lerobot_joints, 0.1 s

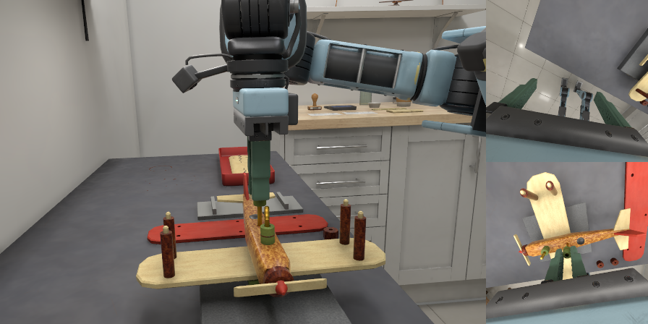R joints 134 35 -88 96 -80 97 76, 533 -165 151, 1 0 -100, -24 -97 0, 15. L joints 145 41 -90 112 -68 97 -108, 444 169 202, 0 0 -100, 0 -100 0, 110. Torso joints 324. Base. Camera 713 254 288, -35 -91 -22, -93 36 -3
{"right_j1.pos": 134.0, "right_j2.pos": 35.1, "right_j3.pos": -88.2, "right_j4.pos": 96.1, "right_j5.pos": -80.3, "right_j6.pos": 97.1, "right_j7.pos": 75.7, "right_grip.pos": 14, "left_j1.pos": 145.3, "left_j2.pos": 41.5, "left_j3.pos": -89.9, "left_j4.pos": 112.5, "left_j5.pos": -68.4, "left_j6.pos": 97.3, "left_j7.pos": -107.5, "left_grip.pos": 100, "t1.pos": 323.7, "forward.pos": 0.0, "left.pos": 0.0, "turn_left.pos": 0.0}

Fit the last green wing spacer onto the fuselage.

{"right_j1.pos": 133.9, "right_j2.pos": 35.2, "right_j3.pos": -88.3, "right_j4.pos": 95.9, "right_j5.pos": -80.3, "right_j6.pos": 97.2, "right_j7.pos": 75.4, "right_grip.pos": 9, "left_j1.pos": 145.3, "left_j2.pos": 41.5, "left_j3.pos": -89.8, "left_j4.pos": 112.5, "left_j5.pos": -68.4, "left_j6.pos": 97.3, "left_j7.pos": -107.5, "left_grip.pos": 100, "t1.pos": 323.6, "forward.pos": 0.0, "left.pos": 0.0, "turn_left.pos": 0.0}
